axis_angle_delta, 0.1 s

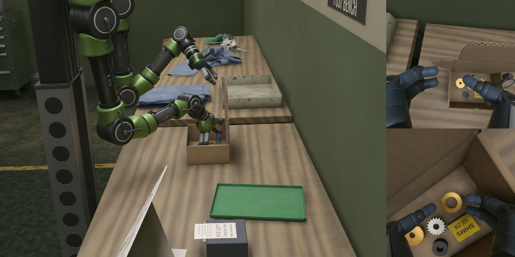R 447 72 31, 27 -15 -95, -50 -87 0, 49, tips 0 -33 131, 12 33 133, -12 33 133. L 457 250 265, 58 1 -81, -1 -100 -2, 40, tips 0 29 129, 12 -28 130, -12 -28 131. Base. Camera 423 -1780 819, -3 94 -35, 100 2 -5

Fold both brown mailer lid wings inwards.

right position: 0.0 -0.1 5.3; rotation: -0.91 0.41 -0.05 0.1; gripper: 5.2; thumb: 0.0 -0.2 0.1; index: 0.0 0.2 0.1; middle: 0.0 0.1 0.1
left position: 0.0 0.0 0.0; gripper: 4.1; thumb: 0.0 0.1 0.1; index: 0.0 0.0 0.0; middle: 0.0 0.0 0.0
base: 0.0 0.0 0.0
